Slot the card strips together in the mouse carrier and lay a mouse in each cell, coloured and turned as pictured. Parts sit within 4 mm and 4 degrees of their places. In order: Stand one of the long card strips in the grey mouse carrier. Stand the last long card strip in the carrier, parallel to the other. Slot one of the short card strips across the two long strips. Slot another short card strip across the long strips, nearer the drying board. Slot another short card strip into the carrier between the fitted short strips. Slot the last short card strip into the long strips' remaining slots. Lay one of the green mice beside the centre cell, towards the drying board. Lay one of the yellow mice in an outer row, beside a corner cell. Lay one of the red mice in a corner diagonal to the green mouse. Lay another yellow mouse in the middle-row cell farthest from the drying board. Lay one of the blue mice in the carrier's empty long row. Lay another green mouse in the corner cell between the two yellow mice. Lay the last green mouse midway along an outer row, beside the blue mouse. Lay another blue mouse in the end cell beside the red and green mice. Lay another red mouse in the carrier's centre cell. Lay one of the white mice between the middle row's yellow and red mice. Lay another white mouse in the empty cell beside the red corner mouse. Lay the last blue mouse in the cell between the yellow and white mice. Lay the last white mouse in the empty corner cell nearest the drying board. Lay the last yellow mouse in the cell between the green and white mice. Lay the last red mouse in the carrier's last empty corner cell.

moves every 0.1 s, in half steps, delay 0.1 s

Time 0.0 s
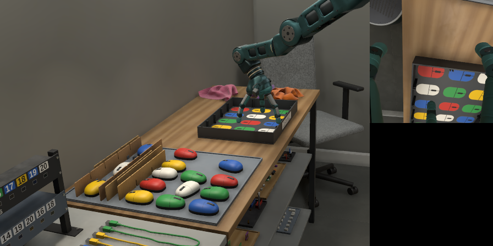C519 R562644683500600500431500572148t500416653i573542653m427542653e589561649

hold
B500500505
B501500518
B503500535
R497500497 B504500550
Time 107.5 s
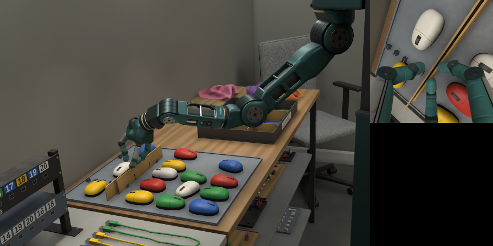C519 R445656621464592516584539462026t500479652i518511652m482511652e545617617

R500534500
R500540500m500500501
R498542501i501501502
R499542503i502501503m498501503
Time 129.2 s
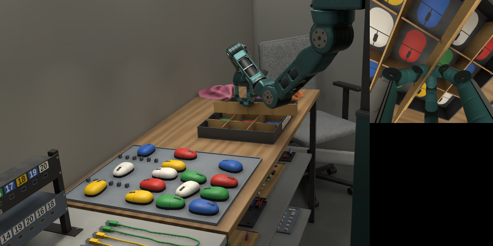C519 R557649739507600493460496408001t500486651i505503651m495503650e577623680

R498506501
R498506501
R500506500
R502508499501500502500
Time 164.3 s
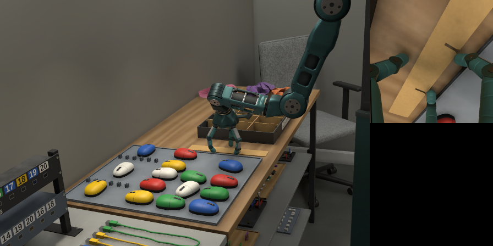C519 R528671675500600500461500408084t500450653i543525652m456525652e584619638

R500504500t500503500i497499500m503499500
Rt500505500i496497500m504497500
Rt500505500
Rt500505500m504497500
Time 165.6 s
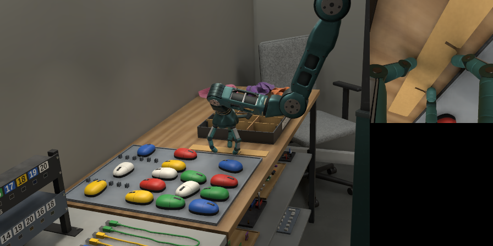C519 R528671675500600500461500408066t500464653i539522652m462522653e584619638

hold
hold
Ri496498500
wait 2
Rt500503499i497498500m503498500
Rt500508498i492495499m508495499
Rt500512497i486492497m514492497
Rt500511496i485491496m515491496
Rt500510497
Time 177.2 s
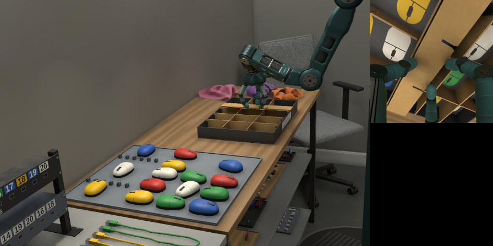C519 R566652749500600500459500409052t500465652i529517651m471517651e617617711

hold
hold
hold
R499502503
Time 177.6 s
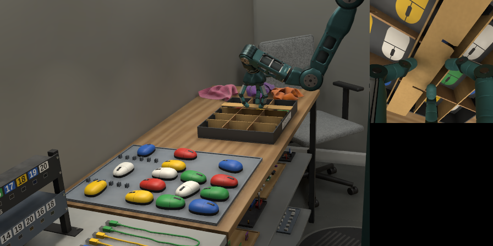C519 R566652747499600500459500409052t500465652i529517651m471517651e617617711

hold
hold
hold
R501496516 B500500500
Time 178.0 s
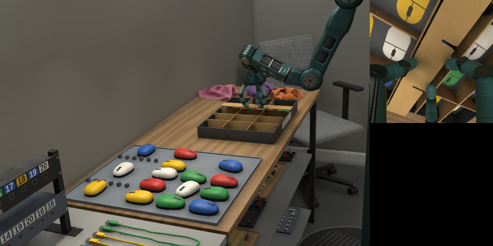C519 R566652748499600500459500409052t500465652i529517651m471517651e617617711

R501494535
R503492547
R502492552
R503492547
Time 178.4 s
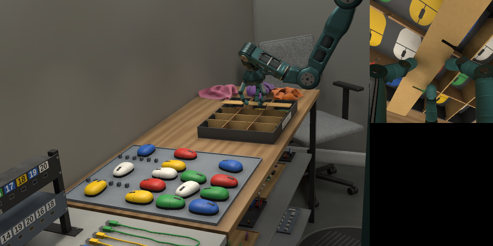C519 R566650757499600500459500409052t500465652i529517651m471517651e615616715

R504492539
R501496523
hold
R500500500
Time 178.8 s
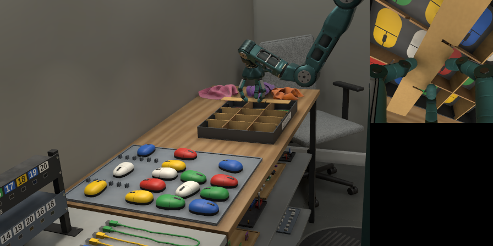C519 R567649762499600500459500409052t500465652i529517651m471517651e614615718

hold
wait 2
R501510497
R502522493
R501526489499500498500
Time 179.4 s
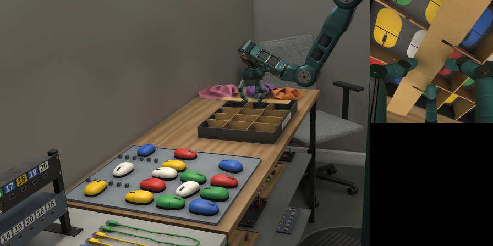C519 R567650762499600500459500409052t500465652i529517651m471517651e615615717

R501526491
R501520496
R499514498
R500510500
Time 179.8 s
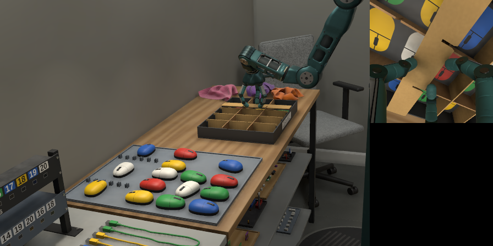C519 R567656760500600500459500409052t500465652i529517651m471517651e616616716

R500506500
R500502500
hold
hold
Rt500511497i495497499m505497499
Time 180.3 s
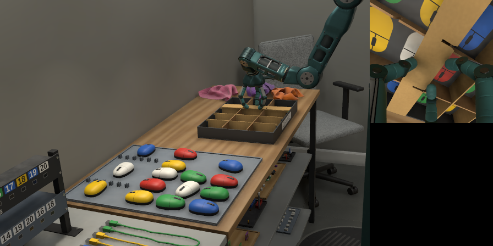C519 R567657760500600500459500409052t500465652i529517651m471517651e616616716

Rt500502499i501501500m499501500
Rt500493500i508505501m492505501
Rt500490500i510506501m489506501
Rt500489500i509505501
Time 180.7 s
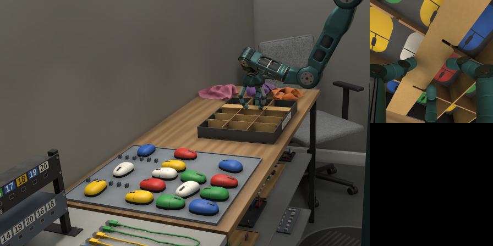C519 R567657760500600500459500409059t500462652i533519651m468519652e616616716

Rt500495500i505503501
hold
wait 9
R500498500
R500494500
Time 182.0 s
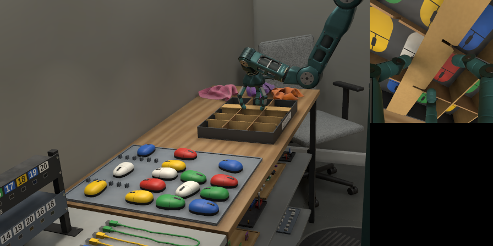C519 R567657760500600500459500409075t500455652i540523653m461523652e616616716

R500488500
R500480500
R500472500
R500468500
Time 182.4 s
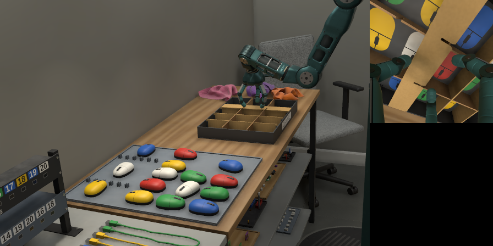C519 R567654760500600500459500409075t500455652i540523653m461523652e616616716

R500476500
R500490500
R500498500
hold
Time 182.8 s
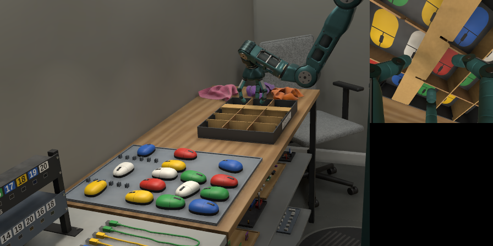C519 R567650760500600500459500409075t500455652i540523653m461523652e615616717

hold
R500496500t500505500i495497500m504497500
R501492502498500501500t500511500i490494500m509495500
R502490506491500505500t500512500i490494500m510494500
R504492511483500507500t500512500i489494500m510494500
R504494520476498510500t500511500i489494500m510494500
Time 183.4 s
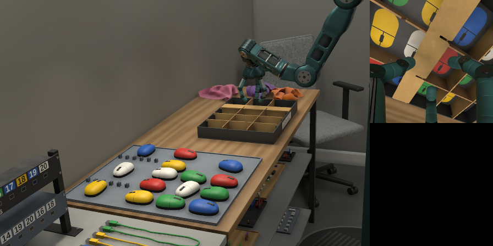C519 R567648761498600496459495409054t500465652i531518653m469518652e614615719

R505494523470496512500t500502500i497498499m502499500
R509494527467496515500t500509497i489493495m511494496
R511494528466496517500t500503500i497498500m503499500
R511496528464496518500
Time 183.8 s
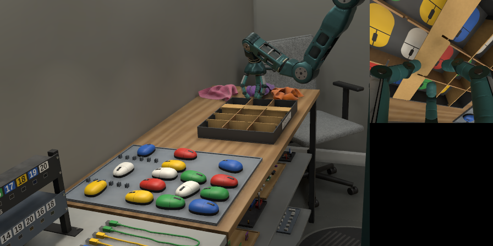C519 R568647765490597476462474411039t500472652i523513651m475514652e615613726

R511496528461498517500t500500501i500500501m500500501
R514498525461500517500t500510496i488493494m513493495
R514500523463500516500t500502500i498499500m501499500
R512504519463502514500t500498501i503502502m498501502
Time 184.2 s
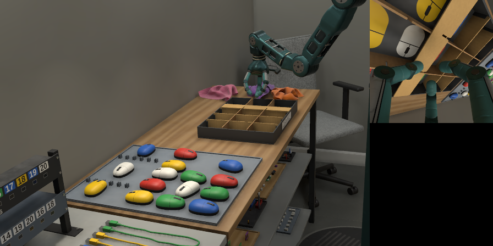C519 R571646770478582447470442424021t500480650i515509649m483510650e618608740

R513508515463504514500
R514512510466506513500
R511516509470508512500
R506510504482506508500t500499500
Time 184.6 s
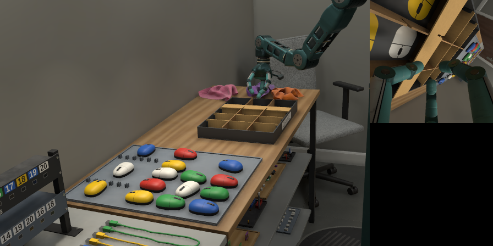C519 R573647773469564429475423441032t500476652i521512652m479512653e620605747

hold
hold
hold
hold
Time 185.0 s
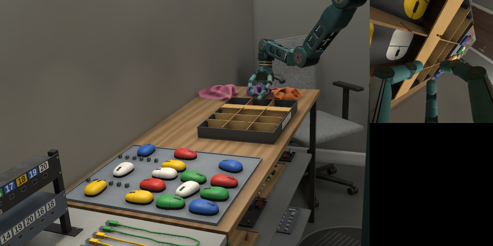C519 R574648773465557425476418449033t500475652i521512653m479512653e621603749

hold
R503522501502498499500
R503540501
R500544500
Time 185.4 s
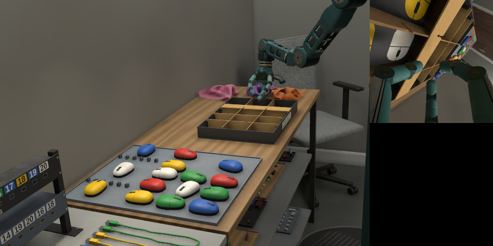C519 R574650773466557426476418448033t500475652i521512653m479512653e621603749

R500540500
R500530500
R500520500
R496510495
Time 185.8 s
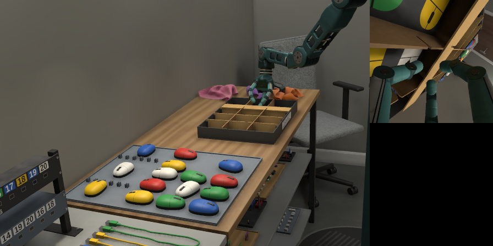C519 R574658773466557425476418448033t500475652i521512653m479512653e621603749

R494504487
R493500483
R493500483
R493500483
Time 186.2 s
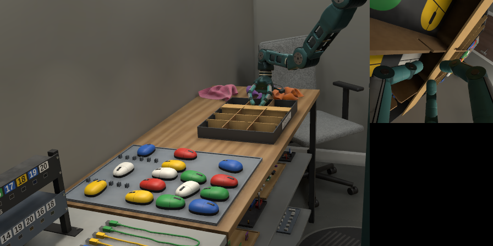C519 R572660771466558426476418447033t500475652i521512653m479512653e621605747

R493498483
R494500483
R493500485
R495500491
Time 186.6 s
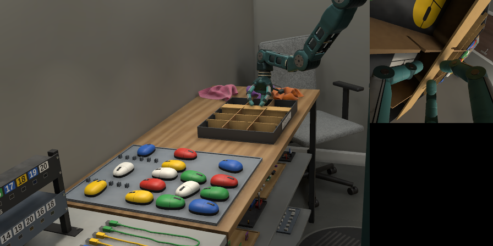C519 R571660767466558426476418448033t500475652i521512653m479512653e621606745

hold
hold
hold
Rt500504500i495497500m505497500
hold
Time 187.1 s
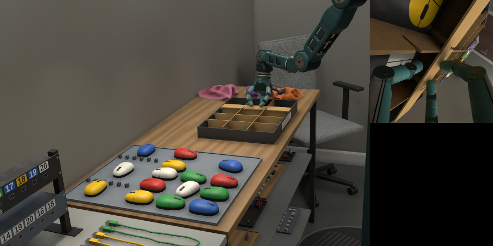C519 R571660766466558426476418448033t500475652i521512653m479512653e621607744

Rt500504501m505497500
Rt500504500i494497499m506497499
Rt500505500i494497499m506497499
Rt500506499m506497499
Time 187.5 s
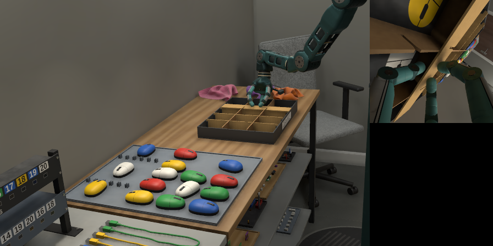C519 R571659766466557426476418448023t500480653i517510653m483510653e621607744

Rt500505500i495497500m506497500
Rt500501500i495497499m506497499
Rt500499500i494497499m507496499
Ri493496498m508496498
